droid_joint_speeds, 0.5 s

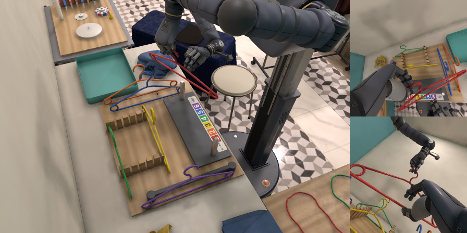R joints 38 54 -122 117 -95 -86 127, 338 -135 272, 82 38 -42, 39 18 91, 24, tips 15 27 124, 24 66 126, 6 67 126, -10 40 66, -21 39 59. L joints 111 2 -104 94 96 -82 114, 444 -86 446, -34 -16 -93, -84 -39 38, 3, tips 15 -38 124, 24 -56 125, 5 -56 125, -10 -43 56, -22 -42 51. Torso joints 922. Base. Camera 752 750 1111, -23 -59 -77, -93 37 0

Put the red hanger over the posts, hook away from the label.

[-0.01, -0.14, 0.07, -0.21, 0.00, -0.03, 0.09, 0.75, 0.000, 0.000, 0.000, 0.000, 0.000, 0.000, 0.000, 0.000, 0.000, 0.000, 0.000, 0.000, 0.000, 0.000, 0.000, 0.00, 0.00, 0.00, 0.00, 0.00, 0.00, 0.00, 1.00, 0.000, 0.000, 0.000, 0.000, 0.000, 0.000, 0.000, 0.000, 0.000, 0.000, 0.000, 0.000, 0.000, 0.000, 0.000, 0.000, 0.000, 0.000, 0.000]
